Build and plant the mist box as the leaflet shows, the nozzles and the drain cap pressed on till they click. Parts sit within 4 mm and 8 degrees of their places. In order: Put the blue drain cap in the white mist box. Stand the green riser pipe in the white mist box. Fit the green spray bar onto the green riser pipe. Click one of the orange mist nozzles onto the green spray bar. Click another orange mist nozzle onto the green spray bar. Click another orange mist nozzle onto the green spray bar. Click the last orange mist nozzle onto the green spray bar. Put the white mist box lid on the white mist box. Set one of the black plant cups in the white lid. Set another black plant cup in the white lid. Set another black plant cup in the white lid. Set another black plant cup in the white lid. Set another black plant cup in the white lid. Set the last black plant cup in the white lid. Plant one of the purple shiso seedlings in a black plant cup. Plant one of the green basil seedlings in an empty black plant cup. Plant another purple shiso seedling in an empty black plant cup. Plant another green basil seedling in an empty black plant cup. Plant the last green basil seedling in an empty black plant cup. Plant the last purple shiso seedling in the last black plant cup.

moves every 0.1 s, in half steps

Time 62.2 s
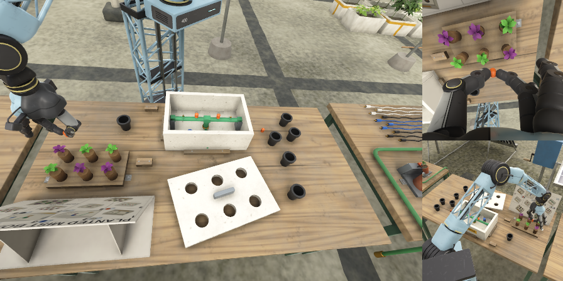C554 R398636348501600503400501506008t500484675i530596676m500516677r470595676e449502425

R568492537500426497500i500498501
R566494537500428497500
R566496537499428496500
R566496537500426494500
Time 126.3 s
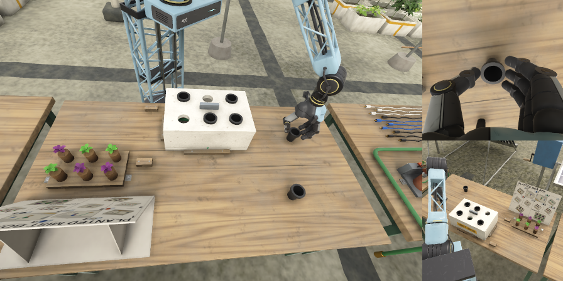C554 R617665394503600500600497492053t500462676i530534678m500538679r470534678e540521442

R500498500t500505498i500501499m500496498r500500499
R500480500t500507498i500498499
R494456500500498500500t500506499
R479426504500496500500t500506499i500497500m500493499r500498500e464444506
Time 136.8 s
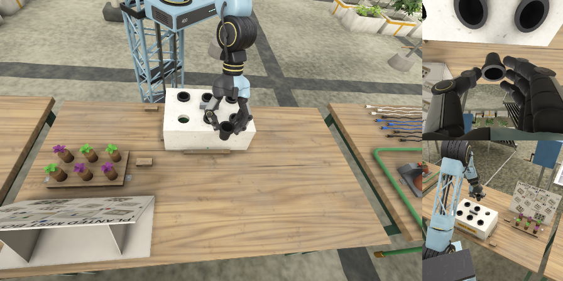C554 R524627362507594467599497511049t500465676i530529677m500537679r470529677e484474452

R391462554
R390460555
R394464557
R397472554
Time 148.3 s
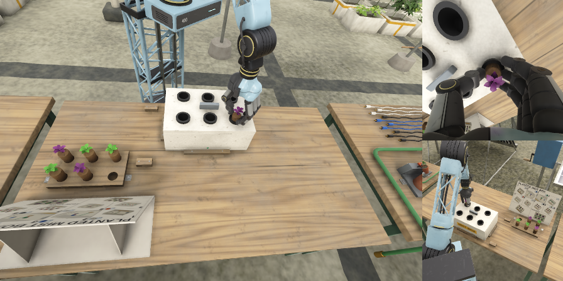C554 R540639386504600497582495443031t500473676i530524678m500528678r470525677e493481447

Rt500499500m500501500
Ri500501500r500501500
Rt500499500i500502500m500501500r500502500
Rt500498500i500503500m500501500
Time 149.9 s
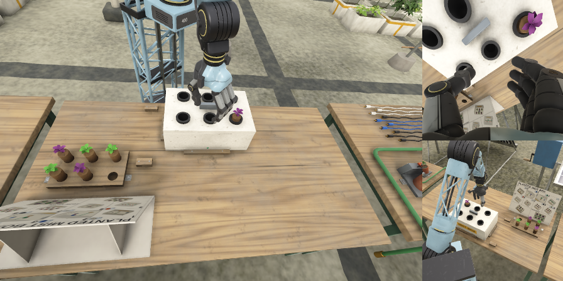C554 R507625375504600497582495444073t500451676i530547678m500547678r470547678e472473451

R378520459e435518476
R379520460e438520476
R381520459501500501500e441522476
R381520459e441524476
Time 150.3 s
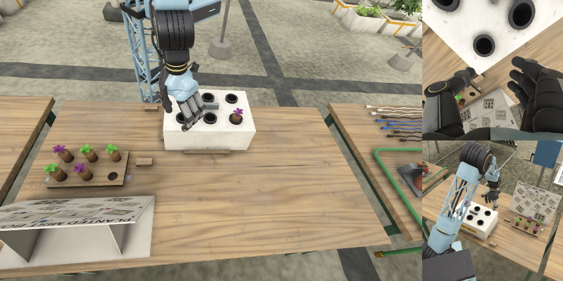C554 R482629367504600498582496444073t500451676i530547678m500547678r470547678e459477446

R381520459e440526477
R379520460
R379522460
R378522459
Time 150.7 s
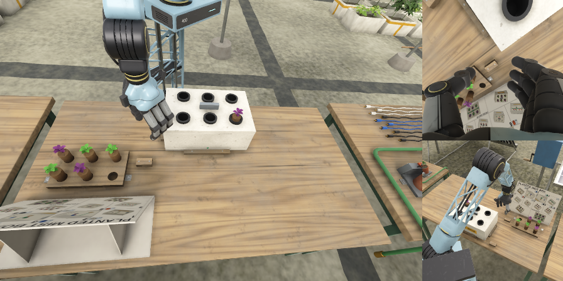C554 R457633358503600498582496444073t500451676i530547678m500547678r470547678e446483442

R379522460
R382526460
R389532462
R412546471
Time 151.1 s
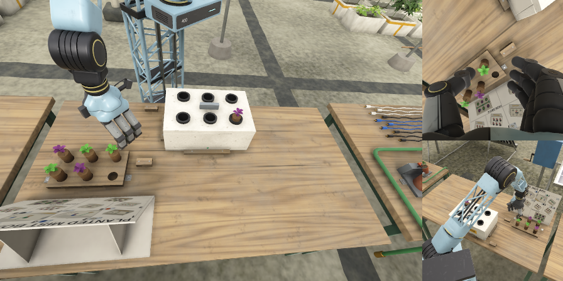C554 R433639350503600498582496443073t500451676i530547678m500547678r470547678e433492437

R440552480
R472548491
R492534497
R501516501
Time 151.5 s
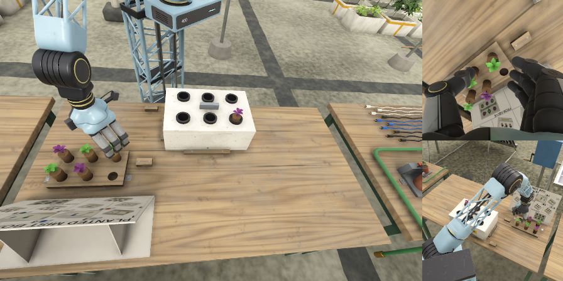C554 R425648348503600498582496443073t500451676i530547678m500547678r470547678e428499433

hold
hold
hold
R501520501t500502500i500498500m500498500r500498500
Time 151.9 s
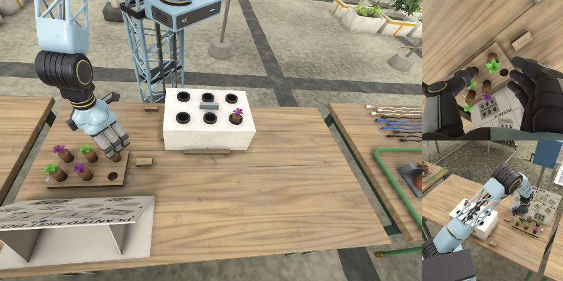C554 R425649348503600498582496443073t500451676i530547678m500547678r470547678e429499433

R504542502t500505500i500495500m500495500r500495500
R504562502t500509500i500491500m500491500r500491500
R503564500t500511500i500490500m500489500r500489500
R503554503t500512500i500489500m500489500r500489500
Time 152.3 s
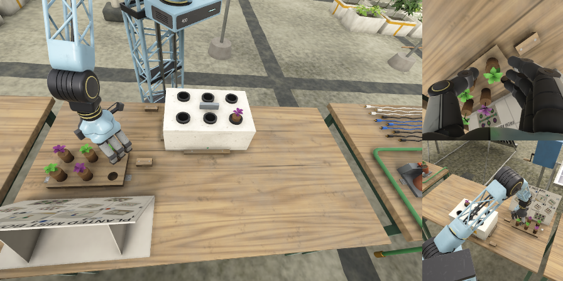C554 R426661348503600498582497443054t500460676i530537678m500537679r470537678e428505428

R501536501t500512500i500489500m500489500r500489500
R500516500t500512500i500488500m500489500r500489500
Rt500512500i500488500m500488500r500488500
Rt500503499i500499499m500498499r500498499
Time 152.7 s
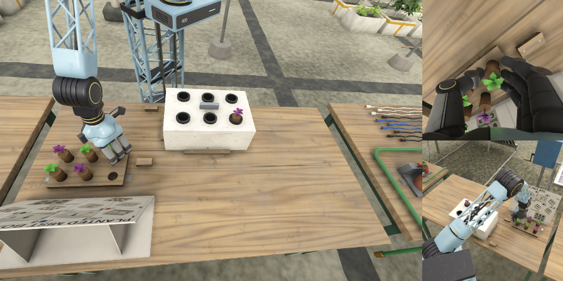C554 R426664348503600498582496443031t500472676i530523678m500527679r470524678e428508426

Rt500503498i500500499m500498498r500499499
Rm500497498
R501496501t500505499i500497500m500494499r500497500
R501480501
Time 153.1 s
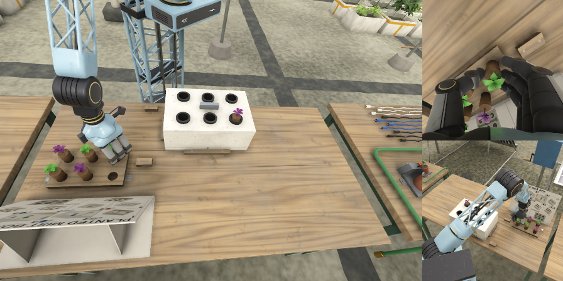C554 R426664348503600498582496443031t500473675i530524677m500527678r470523678e428508426

R504458502
R520432512
R542414526
R567412541
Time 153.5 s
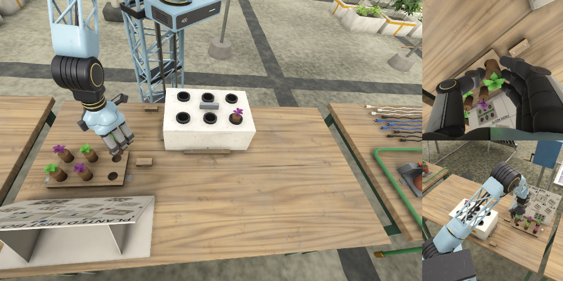C554 R431650352503600497582496443031t500473676i530522677m500527679r470522678e431499432

R581422550
R589434556e548432548
R592436556e548436548
R593438557503500500500e550440549
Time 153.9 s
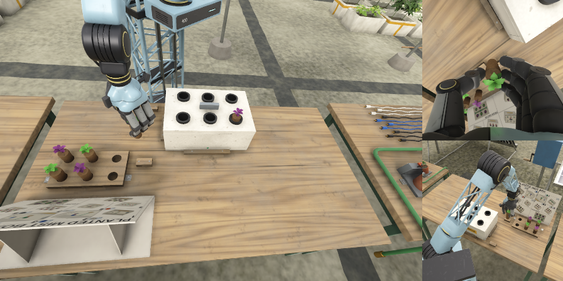C554 R450636363503600497582496443031t500473676i530522677m500527679r470522678e441484442

R596440557e553444549
R598446559e551448551
R598446559e550450552
R598450559e550456552
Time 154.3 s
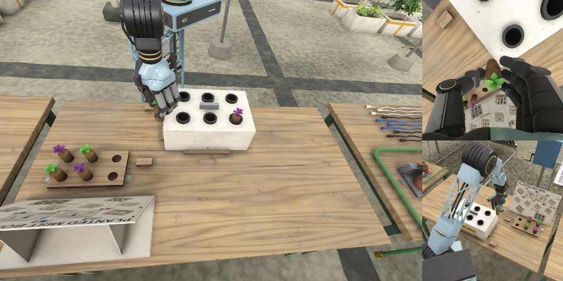C554 R469624375502600498582497443031t500473676i530522677m500527679r470522678e452472453

R600454559e547460552
R602460560e545466551
R602464563e546468548
R603470565e544472543
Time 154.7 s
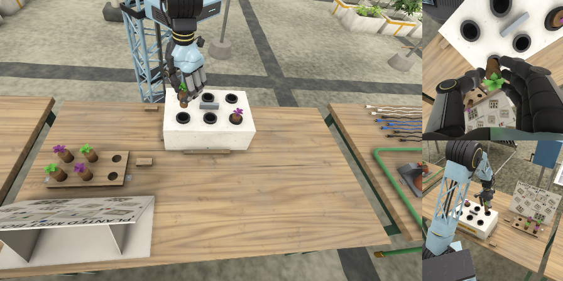C554 R490616387502600498582497443031t500473676i530522677m500527679r470522678e463465464

R605474563e543476542
R606478562e542482538
R606482565e540486533
R606486565e539488529
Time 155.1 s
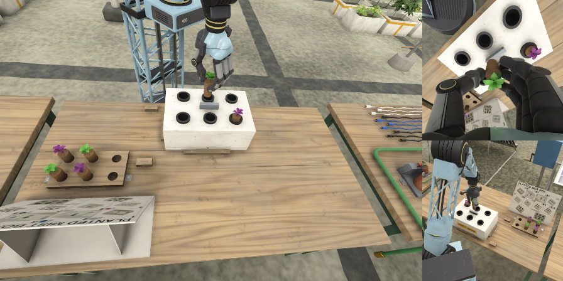C554 R512612400502600498582497443031t500473676i530522677m500527679r470522678e472460472

R606492565e540490525
R603496562e542494518
R598504559500500500500e541500511
R575524547
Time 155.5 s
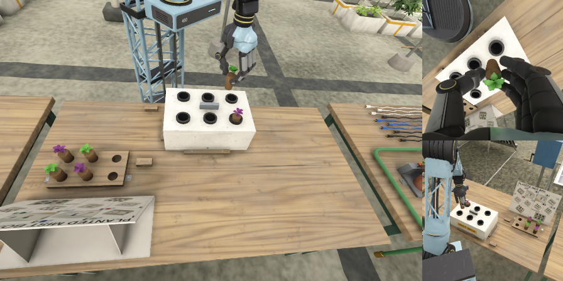C554 R533612412502600498582497443031t500473676i530522677m500527679r470522678e480459476

R552538531
R525540515
R507530504
R499516501
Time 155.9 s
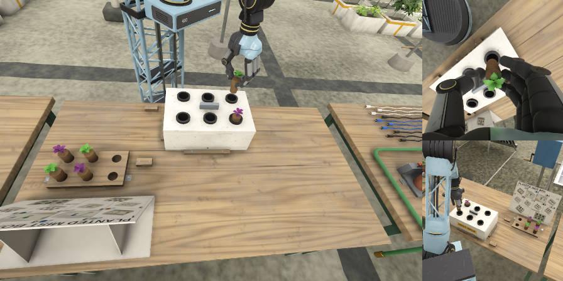C554 R538619415502600498582497443031t500473676i530522677m500527679r470522678e486462472

hold
hold
R500516500499500499500
R500534500
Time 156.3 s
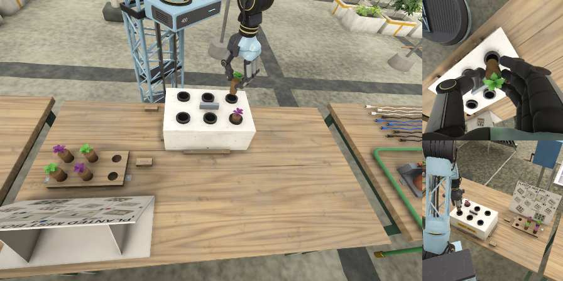C554 R538622416503600498582496443031t500473676i530522677m500527679r470522678e486462471

R500550503499500499500
R500554503497500497500
R500556503
R500554500
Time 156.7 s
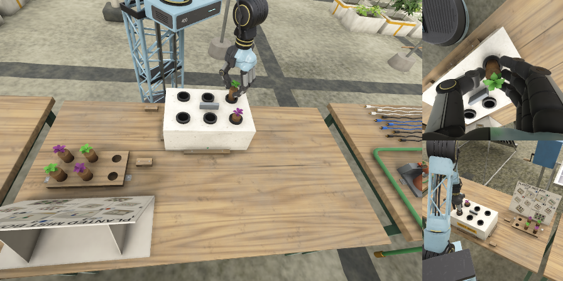C554 R538633416504600497582495443031t500473676i530522677m500527679r470522678e490467465

R499546499
R500532500
R499516501
hold
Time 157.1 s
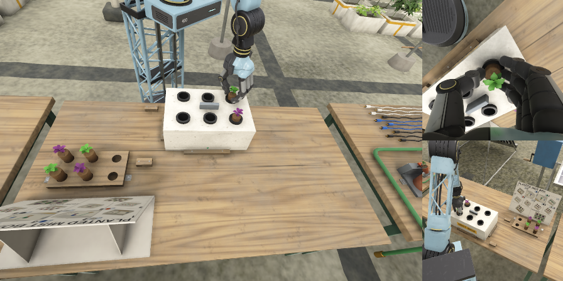C554 R538639416504600497582495443031t500473676i530522677m500527679r470522678e493470460

R500500500
hold
Rt500502500m500495499
R500498500t500501500m500498500
Rt500500499m500501500
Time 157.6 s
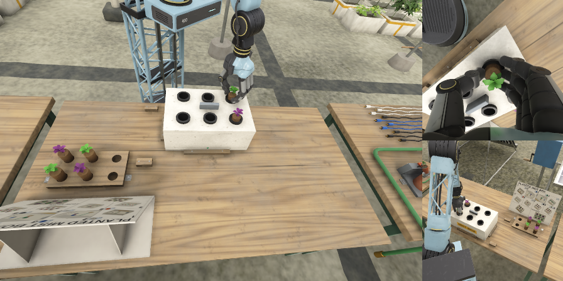C554 R538639416504600497582495443031t500473676i530522677m500527679r470522678e493470460

R500498500t500499500i500501500r500501500
Ri500502500m500501500r500502500
Rt500499500m500501500
R500496500t500497500i500505500m500503500r500505500
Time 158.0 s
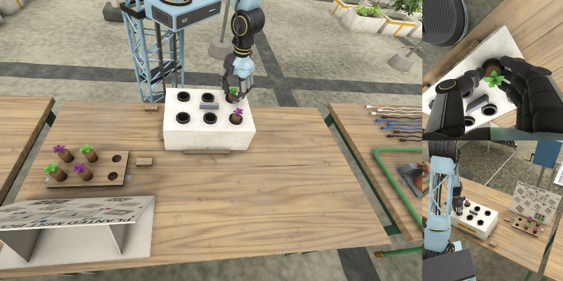C554 R538638416504600497582495443034t500472676i530523677m500529679r470523678e493470461

R500480500t500493500i500508500m500506499r500509500
R500460500t500490500i500511500m500508499r500512500
R496438498t500488500i500512500m500510499r500513500
R489426494t500488500i500512500m500511500r500512500
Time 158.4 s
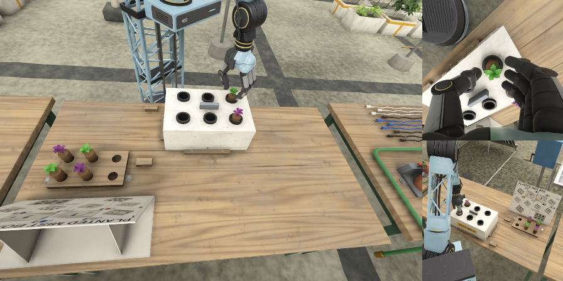C554 R538631416504600496582494443051t500463676i530535678m500537678r470535678e490466465

R462436475t500488500i500512500m500511500r500512500
R430460453501500501500m500507500
R408486436m500503500
R398502428
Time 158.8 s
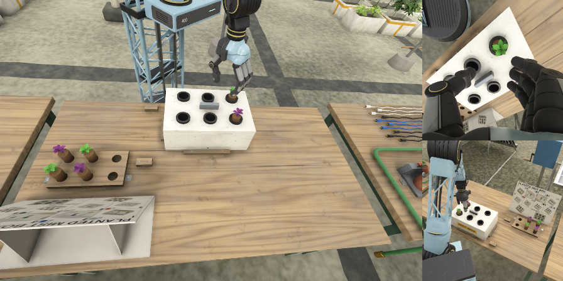C554 R525622407504600497582495443071t500452676i530546678m500547678r470546678e480463469

R394510430
R394514430e444518462
R396516428
R396516428
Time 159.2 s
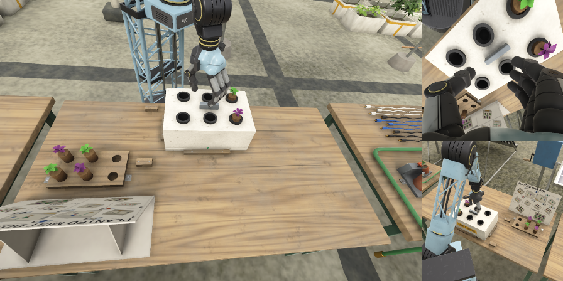C554 R504624393504600497582495443072t500451676i530546677m500547678r470547678e469466461

R394516430
R396516431
R396514428
R397514430501500501500
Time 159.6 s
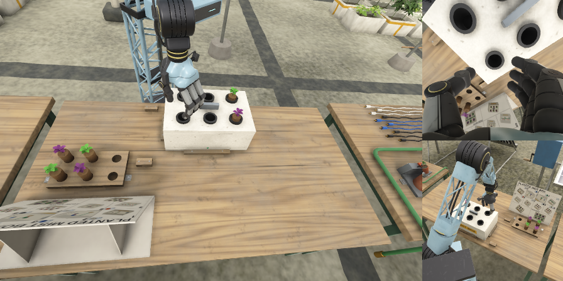C554 R482627378504600497582495443072t500451676i530546677m500547678r470547678e458471454

R397516430
R396516428
R396516428
R396514428
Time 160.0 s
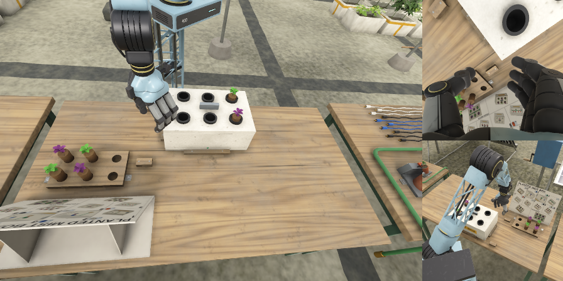C554 R461631364503600498582496443072t500451676i530546677m500547678r470547678e447479446

R397516430e443546466
R396516428e441548467
R394516430e446552466
R396514428e448554466
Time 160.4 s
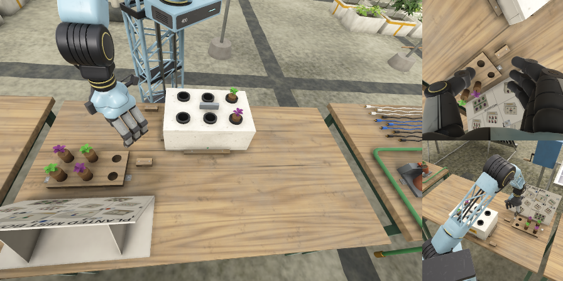C554 R439634349503600498582496443072t500451676i530546677m500547678r470547678e435489439

R397516430e451560466
R397516430e453564465
R397522430e454572464
R404528434e457576464
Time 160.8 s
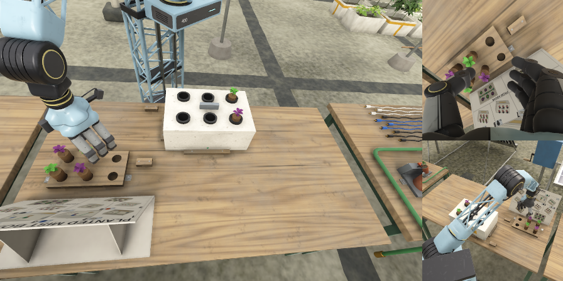C554 R418637335504600499582496443072t500451676i530546677m500547678r470547678e424503431

R423544449e465574467
R450550465e478562471
R478546483500500503500e489542480
R493532496
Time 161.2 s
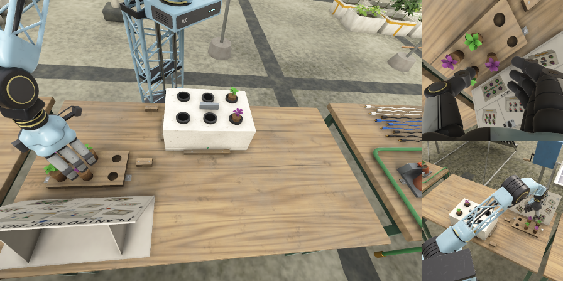C554 R405646327503600499582497443072t500451676i530546677m500547678r470547678e419517425

R501518501
hold
hold
hold
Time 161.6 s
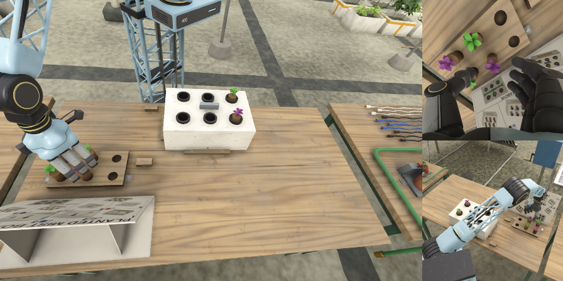C554 R406649327502600499582497443072t500451676i530546677m500547678r470547678e419518425

hold
R501518501t500502500i500499500m500498500r500498500
R503540503t500505500i500495500m500495500r500495500
R504560504t500509500i500492500m500491500r500492500
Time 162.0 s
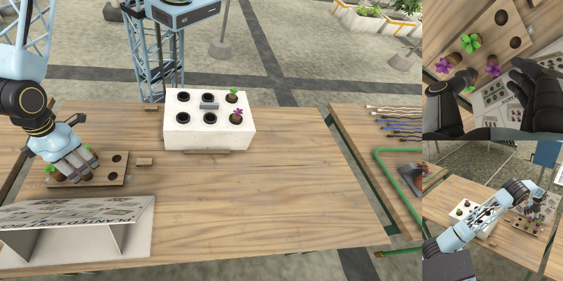C554 R406654327502600499582497443067t500454676i530544678m500544678r470544678e419519424

R503564503t500511500i500489500m500490500r500490500
R503554503t500512500i500489500m500489500r500489500
R501538501t500512500i500489500m500489500r500488500
R500516500t500512500i500489500m500488500r500488500
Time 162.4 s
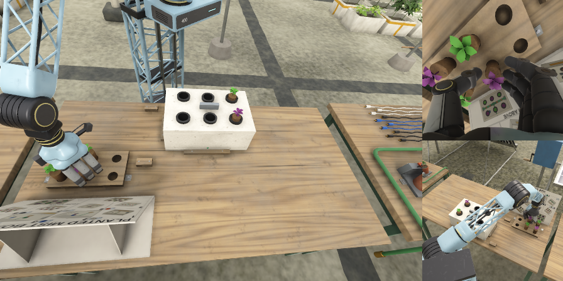C554 R406664328502600499582497443040t500467676i530530678m500531678r470530678e418526421

R500504500t500512500i500489500m500488500r500489500
Rt500503499i500499500m500499499r500499500
Rt500503499i500501500m500499499r500501500
Rm500498499
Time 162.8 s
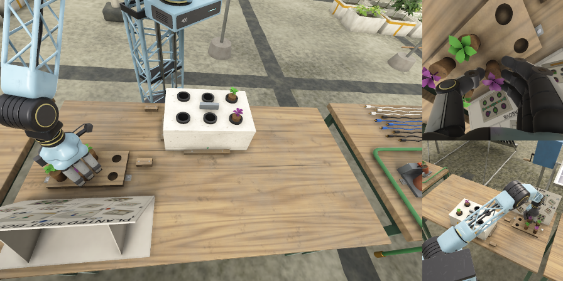C554 R406664328502600499582497443032t500472676i530526678m500528678r470526678e418526421

R500496500t500505499i500498500m500494499r500497500
R501478501t500504499
R503454503
R518422513
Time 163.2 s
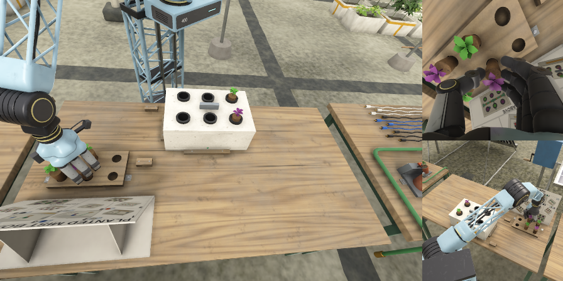C554 R406658328502600499582497443031t500473676i530524678m500527678r470523678e419523422

R539402526
R564400541
R582414554
R595430562
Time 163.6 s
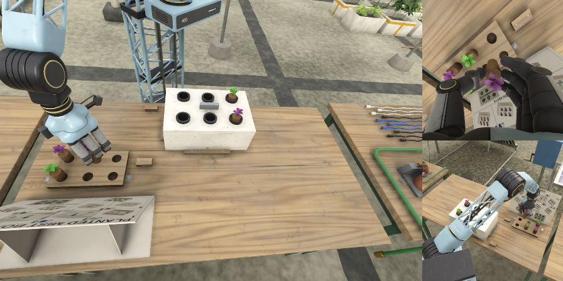C554 R420640337502600498582497443031t500473676i530524678m500527678r470523678e425504430

R600440565
R603446568
R603452568
R604454569e547436549
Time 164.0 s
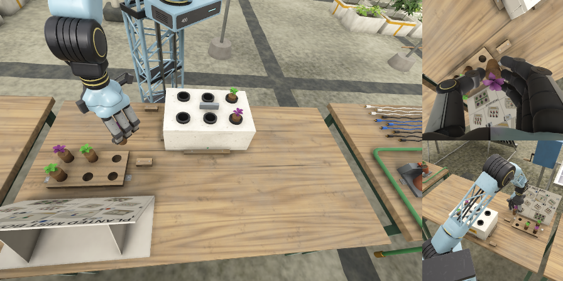C554 R441629350502600498582497443031t500473676i530524678m500527678r470523678e436488440

R604456569
R604456569
R604456569
R604456569
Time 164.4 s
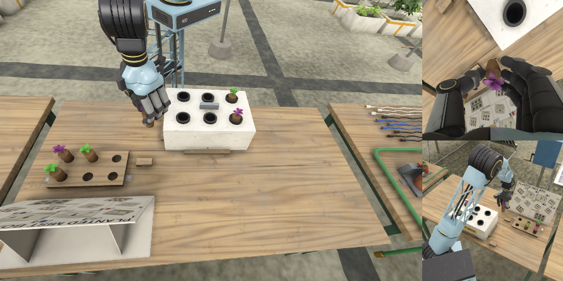C554 R463620364502600498582497443031t500473676i530524678m500527678r470523678e447476450

R603458568
R603464565
R598474562
R579496551
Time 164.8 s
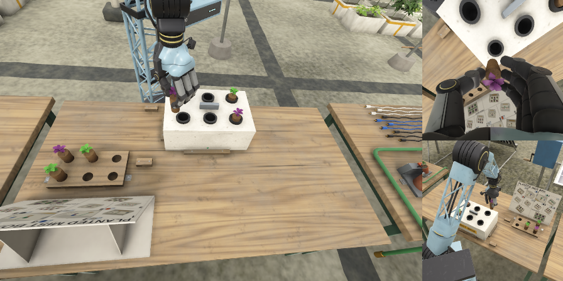C554 R483614377502600498582497443031t500473676i530524678m500527678r470523678e457467460

R554518537
R526532519
R508530506
R500518500
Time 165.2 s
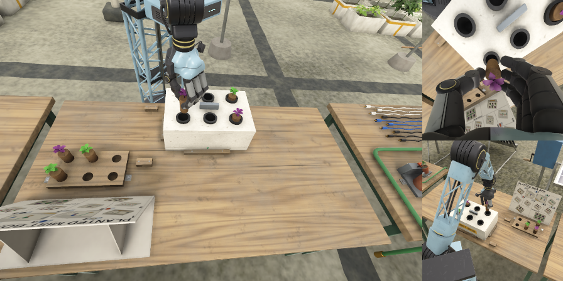C554 R488619381502600499582497443031t500473676i530524678m500527678r470523678e461467459

hold
hold
hold
R499516501497502500500
R497534503
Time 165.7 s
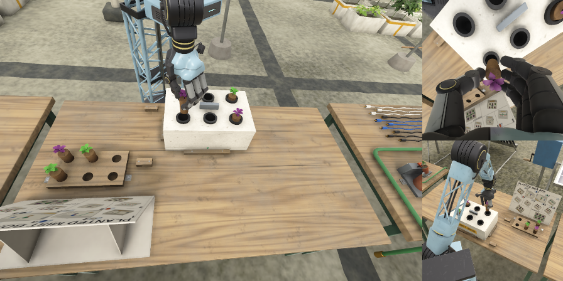C554 R488620381503600498582497443031t500473676i530524678m500527678r470523678e461468458

R497548503499500499500
R497552500e494522467
R499556501e497526465
R501556501e502526465
